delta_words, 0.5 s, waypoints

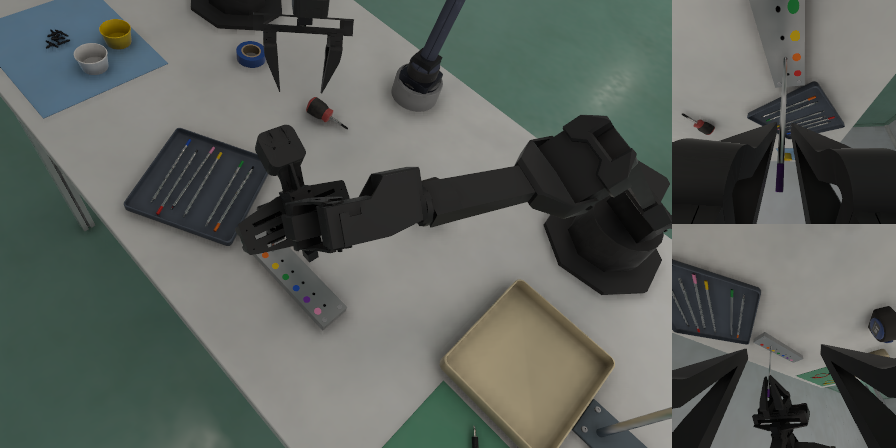R 18 544 603, 5 82 -58, 100 1 10, 66. L -11 591 384, -34 77 54, -85 0 -53, 13. Camera 713, 11 84 53, 99 -14 0

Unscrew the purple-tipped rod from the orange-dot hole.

R tipaway 0 L right 2 up 7 cw 5 tipleft 1 close 5
